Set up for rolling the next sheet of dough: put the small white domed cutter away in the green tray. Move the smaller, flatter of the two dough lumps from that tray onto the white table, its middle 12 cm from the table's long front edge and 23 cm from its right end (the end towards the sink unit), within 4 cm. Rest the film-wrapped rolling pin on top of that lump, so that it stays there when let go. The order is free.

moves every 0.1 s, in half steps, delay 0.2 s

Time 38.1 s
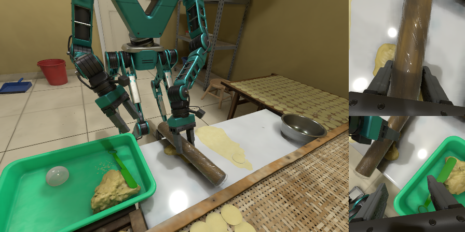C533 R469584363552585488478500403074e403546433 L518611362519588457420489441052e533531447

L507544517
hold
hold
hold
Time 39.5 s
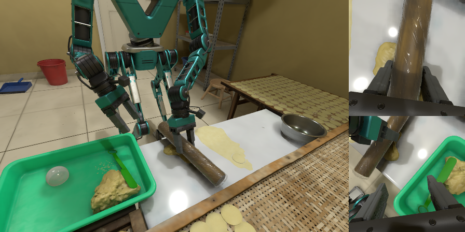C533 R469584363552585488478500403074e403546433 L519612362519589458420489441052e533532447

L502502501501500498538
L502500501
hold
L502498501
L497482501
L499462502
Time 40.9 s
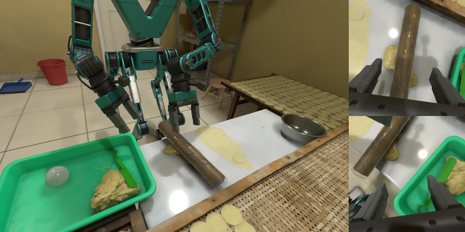C533 R469584363552585488478500402074e403546433 L517585367520589458420490441090e546530451

L496470507
hold
hold
hold
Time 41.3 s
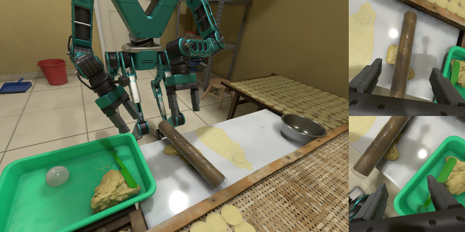C533 R469584363552585488478500402074e403546433 L515574370520589458420490441090e549529451

hold
hold
hold
hold
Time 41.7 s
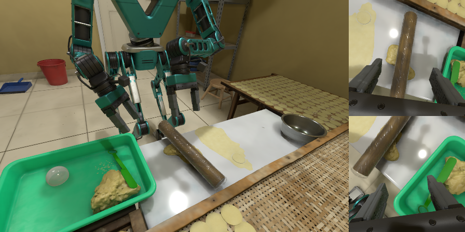C533 R469584363552585488478500403074e403546433 L515574370520589458420490441090e549529451

hold
hold
hold
hold
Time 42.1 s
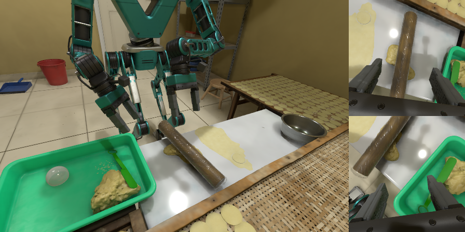C533 R469584363552585488478500403074e403546433 L515574370520589458420490441090e548529451

done
